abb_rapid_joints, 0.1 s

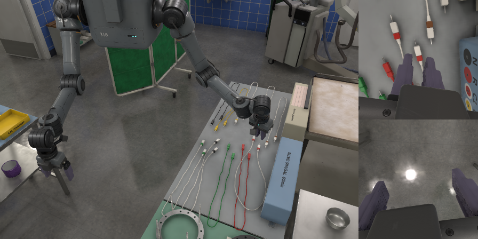R joints 29 -5 -10 67 3 -96 8, 585 -149 101, 0 0 -100, 0 -100 0, 94. L joints -9 21 39 88 47 -103 61, 201 670 90, -20 13 -97, 55 84 0, 19. Torso joints 592. Base. Camera 1197 503 996, -75 -17 -65, -19 98 -3
T_ROB_R: MoveAbsJ [28.5,-4.9,-9.6,67.1,3.2,-96.0,7.6], vmax, fine, tool0;
T_ROB_R: g_MoveTo 94.0;
T_ROB_L: MoveAbsJ [-9.4,21.4,39.3,88.1,46.6,-102.6,60.9], vmax, fine, tool0;
T_ROB_L: g_MoveTo 18.5;
Set_torso [591.6];
Set_base [0.0,0.0,0.0];

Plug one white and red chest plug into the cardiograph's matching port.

T_ROB_L: MoveAbsJ [-8.0,23.8,36.6,84.6,49.5,-104.5,67.9], vmax, fine, tool0;
